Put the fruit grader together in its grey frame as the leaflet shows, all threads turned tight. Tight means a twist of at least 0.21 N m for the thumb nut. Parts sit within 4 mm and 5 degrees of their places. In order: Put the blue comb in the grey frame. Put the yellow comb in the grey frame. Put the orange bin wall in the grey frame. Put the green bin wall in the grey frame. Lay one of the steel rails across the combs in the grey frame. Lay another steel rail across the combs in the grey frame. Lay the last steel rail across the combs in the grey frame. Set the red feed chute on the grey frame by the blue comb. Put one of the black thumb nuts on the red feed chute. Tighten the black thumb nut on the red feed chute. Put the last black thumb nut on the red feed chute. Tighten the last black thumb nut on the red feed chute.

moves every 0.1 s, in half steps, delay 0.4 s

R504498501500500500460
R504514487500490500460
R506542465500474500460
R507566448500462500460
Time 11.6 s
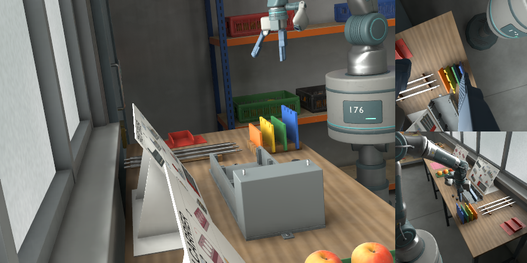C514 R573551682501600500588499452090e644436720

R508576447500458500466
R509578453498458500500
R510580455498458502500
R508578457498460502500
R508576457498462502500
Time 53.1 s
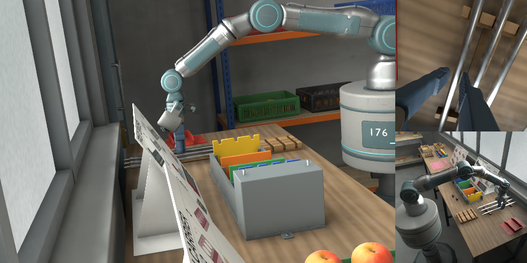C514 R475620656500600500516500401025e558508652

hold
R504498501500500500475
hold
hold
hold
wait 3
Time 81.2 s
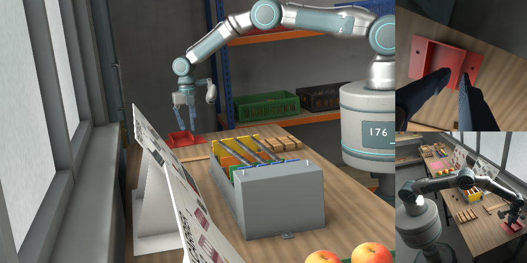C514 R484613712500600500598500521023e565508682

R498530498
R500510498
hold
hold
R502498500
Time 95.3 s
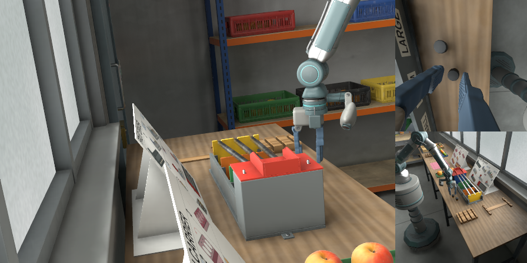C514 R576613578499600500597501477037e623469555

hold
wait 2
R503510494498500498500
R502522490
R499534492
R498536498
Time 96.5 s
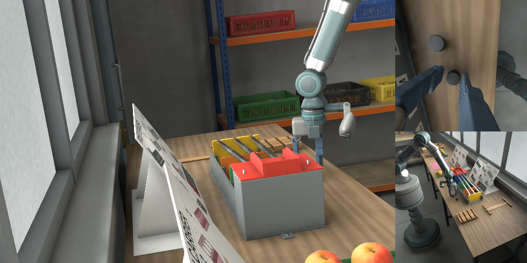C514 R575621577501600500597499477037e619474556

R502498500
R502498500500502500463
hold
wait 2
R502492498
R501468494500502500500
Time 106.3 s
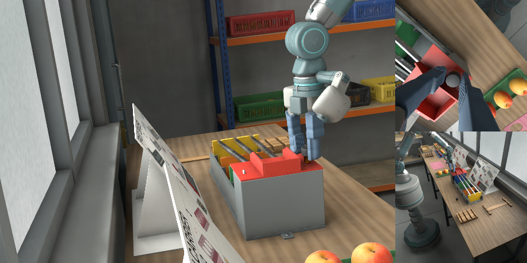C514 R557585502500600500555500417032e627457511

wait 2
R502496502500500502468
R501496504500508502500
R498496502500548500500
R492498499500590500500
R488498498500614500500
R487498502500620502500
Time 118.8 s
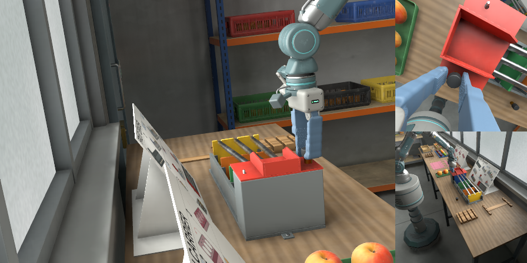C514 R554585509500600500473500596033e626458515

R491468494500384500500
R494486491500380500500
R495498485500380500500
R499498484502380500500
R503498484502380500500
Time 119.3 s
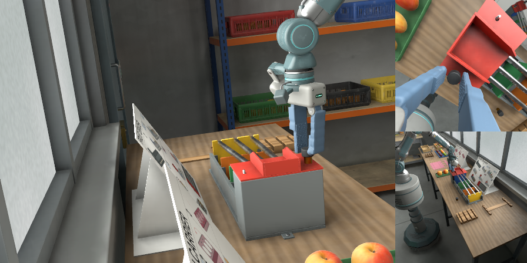C514 R553581509500600500444500583032e627457515

R507496485500380500500
R508496487500380500500
R510498488500380500500
R514500490500380500500
R516504493500380500500
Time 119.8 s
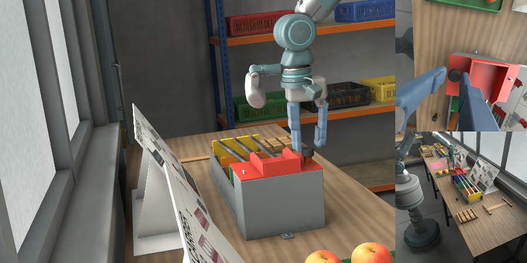C514 R552580505500600501401500490032e627457513

R517512495500380500500
R519518497500380500500
R520518502500380500500
R517514505502388500500
R511506506502428500500
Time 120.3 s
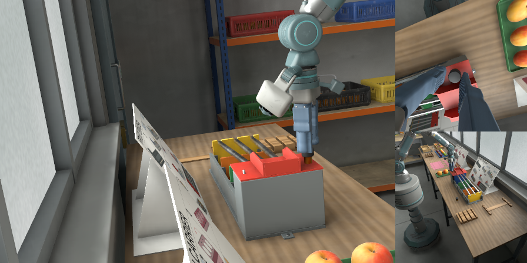C514 R554581502500600500462500407032e628456512

R506500503500472500500
hold
hold
R504496503500500500468
R501498504500508500500
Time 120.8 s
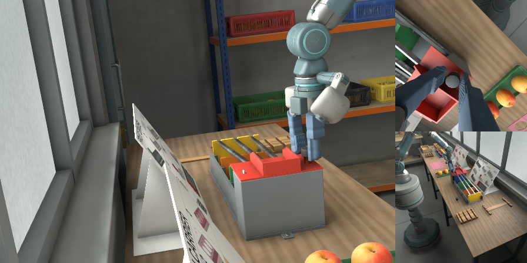C514 R557585502499600500553501415032e628456511

R498498502500548500500
R492498497500592500500
R490498498500616500500
R490498500500620502500
R489498504500620502500
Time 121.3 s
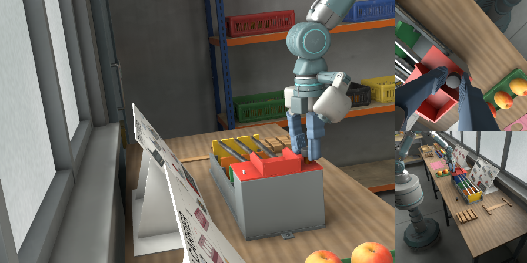C514 R557585503499600500554500416027e628456512

R491498506500620502500
R492498509500620502500
R494498511500620502500
R496498513500620502500
R499498516500620502500
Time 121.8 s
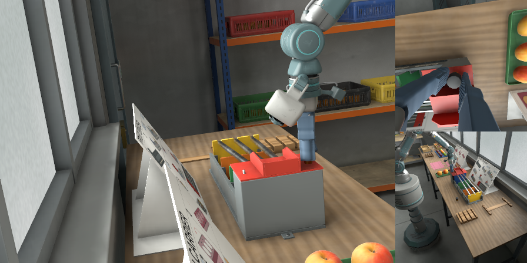C514 R554585502500600500462500407026e626458511

R501498516500622502500
R505498517500622502500
R509498516500620502500
R512498514500618502500
R514498513500620502500
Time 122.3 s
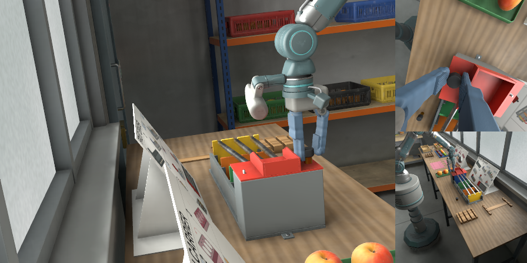C514 R552585505501600500401501489026e624459513

R514498511500612500500
R513498506502572500500
R508498503502528500500
R506498503
hold
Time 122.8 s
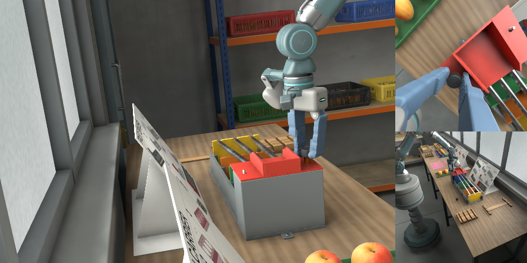C514 R553585508500600499444500583026e625458515

R506498503500498498510
R506498503500498498506
hold
hold
R500494500500492502500
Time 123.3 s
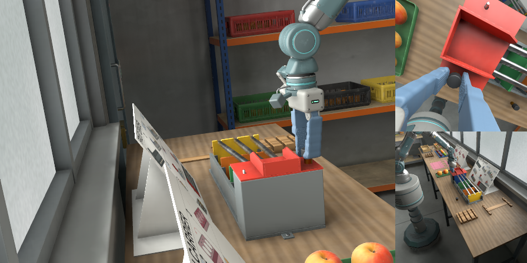C514 R554585508499600500474500597026e626458515

R496478499502452502500
R492462501502408500500
R491468494502384498500
R492486490500380500500
R495498485500380500500
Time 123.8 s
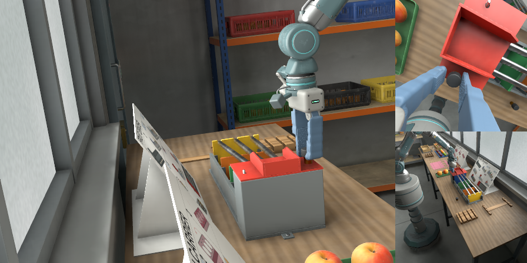C514 R554585509500600500472500596032e626458515

R499498486500380500500
R503496484500380500500
R505496485500380500500
R509496485500380500500
R512498488500380500500
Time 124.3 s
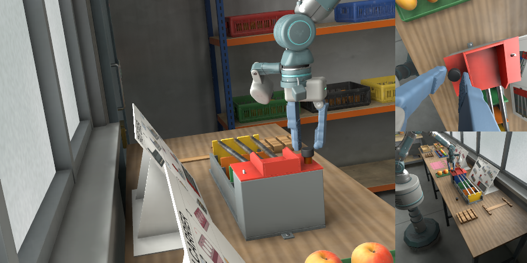C514 R552580507500600500405500532032e627457514

R514500490500380500500
R516504493500380500500
R517512495500380500500
R519518497500380500500
R520518502500380500500
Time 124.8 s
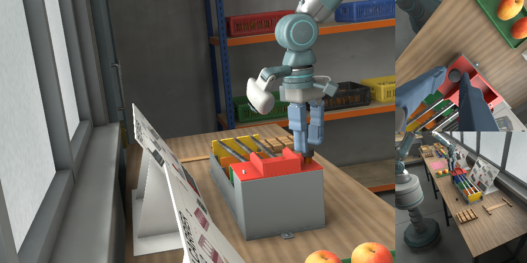C514 R552580503500600500427500432032e627457512

R517514505500388500500
R511506506500428500500
R506500503500470500500
hold
hold
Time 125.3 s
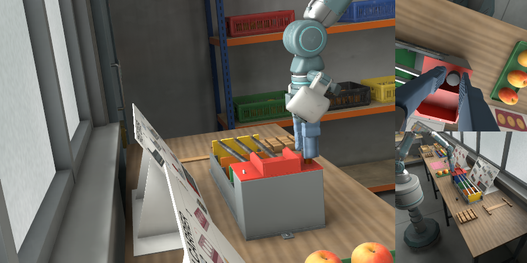C514 R556584502500600500526500403032e627457511

R504498503500502500468
R501498504500510500500
R498498502500548500500
R492496499500592502500
R488496498500616502500
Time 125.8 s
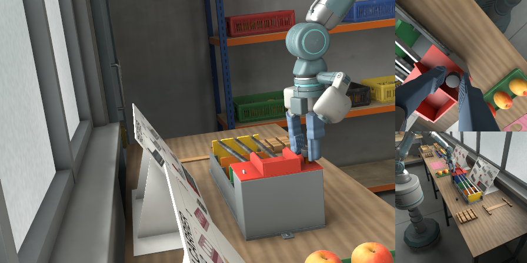C514 R557585502500600500556500417032e627457512

R488496500500620502500
R489496504500620502500
R489496506500620502500
R490496510500620502500
R494496513500620502500
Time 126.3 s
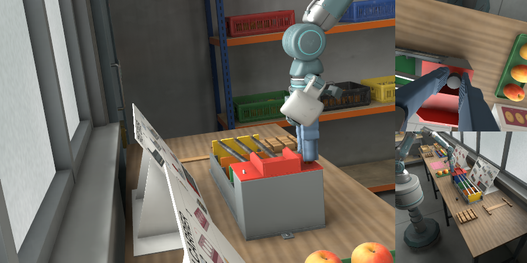C514 R555585502500600500493500400026e626458512

R495496515500620502500
R499496516500620502500
R503496517500620502500
R505496517500620502500
R509496516500620502500
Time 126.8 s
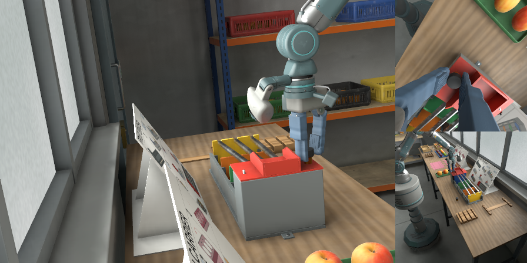C514 R552585504500600500409500459026e625459512

R512496514500620500500
R514496513500620500500
R516496511500612500500
R513496506500572500500
R509496504500528500500
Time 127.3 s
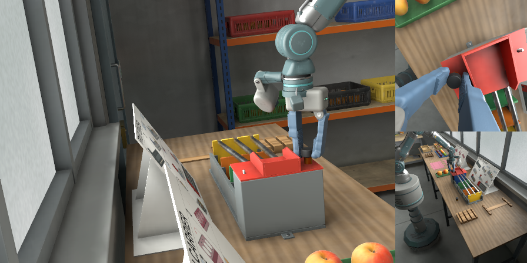C514 R552585507500600499421500561026e625459514

hold
R506496503
R506496503500500500510
R506496503500500500506
hold
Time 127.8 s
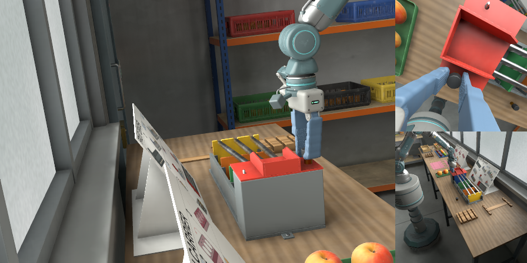C514 R554585508499600500474500596026e626458515

R504496501500498500500
R502496500500490500500
R496480501500450500500
R492464501500408500500
R491468494502384500500
R494486489502380500500
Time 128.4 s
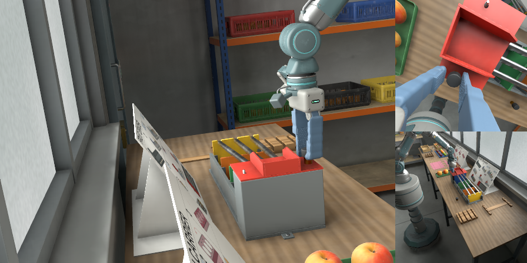C514 R554585509499600500474500597032e626458515

R497496485502380500500
R499498486500380500500
R503498484500380500500
R505498485500380500500
R509496485502380500500
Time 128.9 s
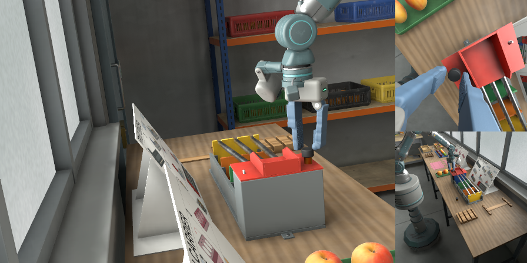C514 R552580507500600500414500552032e627457514

R510496488502380500500
R514500490500380500500
R516504493500380500500
R519512495500380500500
R519518497500380500500
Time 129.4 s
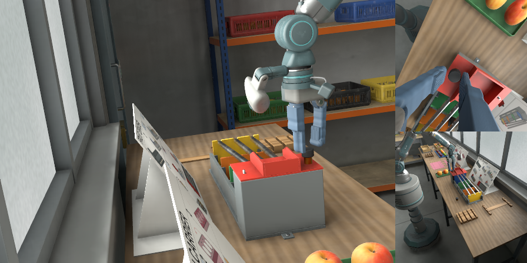C514 R552580503500600500414500449032e627457512

R518520503500380498500
R515514507502388498500
R511506506500428500500
R508500501500472500500
R504496501500496500500
